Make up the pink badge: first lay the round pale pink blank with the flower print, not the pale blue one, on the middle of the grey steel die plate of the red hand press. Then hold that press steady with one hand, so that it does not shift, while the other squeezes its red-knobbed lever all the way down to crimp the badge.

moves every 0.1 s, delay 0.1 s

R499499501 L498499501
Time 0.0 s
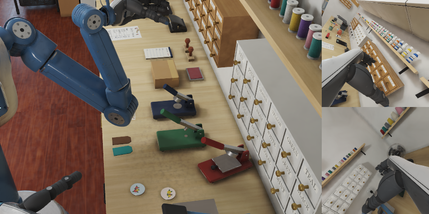C540 R460681388583507555556494417136t521485675i530648677m506649678r482650673l460647646e317763386 L503652566598520499499500400136t521515675i530352677m506351678r482350673l460353646e460750550

Li499500500m500502500
Li497500500m500527498r500515502l500503502
L499499500i494500500m501563479r501559491l502531509
Li493500499m502578446r502584458l509576494
Lm503556439r503572424l511587455
Lm502524456r501533433l506555432
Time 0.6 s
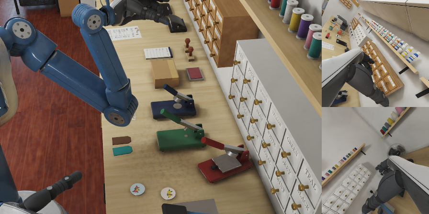C540 R460681388583507555556494417136t521485675i530648677m506649678r482650673l460647646e317763386 L504652566598520499499500400100t521516675i523356678m508433629r484437631l468429639e460750549

Lm501505483r501506464l502516451
Lm500502491l501499481
Li499499500m500500493r501500498l501499494
L503503497501501500500t500497501i499502500l501499495e489511489
L510511490502504500500t500493501i500506500e475523473
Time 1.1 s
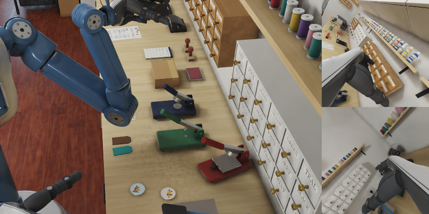C540 R460681388583507555556494417136t521485675i530648677m506649678r482650673l460647646e317763386 L504653566598521499499501400096t521515675i521357678m509438606r486443594l470445586e459751548

L518521482503507500500t500490501i500509500e465534475
L524531475503509500500t500489501i500509500e462540494
L525538473504510501500t500490500i500510500e461541510
L521541473505511501500t500490500i500510500e460540516
L515543472505511502500t500489500i500511500e459537518
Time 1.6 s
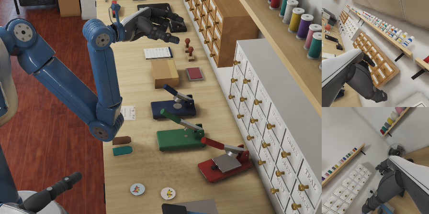C540 R460681387583507555556495417136t521485675i530648677m506649678r482650673l460647646e317763386 L516669553596524484482508402072t522499677i521373678m509438605r486443594l470445585e441769545

L510545472505512503500t500489500i500510500e461534526
L507546472506512503500t500489500i500511500e464530534
L504547473506513504500t500490500i500511494e464527533
L501547472506513505500t500491499i500511488e464523527
L497546472506514505500t500491494i500505491e464520525
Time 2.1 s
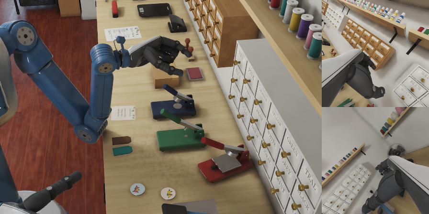C540 R460681388583507555556494417136t521485675i530648677m506649678r482650673l460647646e317762386 L520694537589532468461516409046t522483677i522392672m509438605r486443594l470445585e422784559

L494546473507514505500t500490486i500503491e466518525
L491546474507514506500t501491491i500502500l500500499e468515526
L489546474507514507500t500493504i501510499m500500497r500499497l500499497e471511526
L487545474507514507500t500502502i500501497m500500501r500499500l500500499e474508526
L486544473508515507500t499499495i500499500m500500501e479506525
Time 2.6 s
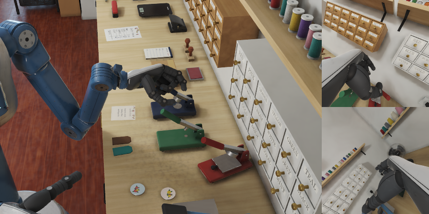C540 R460681388583507555556494417136t521485675i530648677m506649678r482650673l460647646e317762386 L515719522575546453439521423030t522471672i522400665m509438604r486443592l469444583e406791573

L486544473509515508500t500491491i501503500m500500499r500500499l501500499e483504523
L487544472509515509500t500482491i502514498m500501495r500500496l501499496e489501521
L488543471509515509500t500503496i500499496m500500501r500501500l501500501e494499519
L489543471509515509500t499505501i499496500m500500501r500500501l500500501e499498517
L491544470509515510500t500501500i500500499m500499498r500499498l500500499e504497514
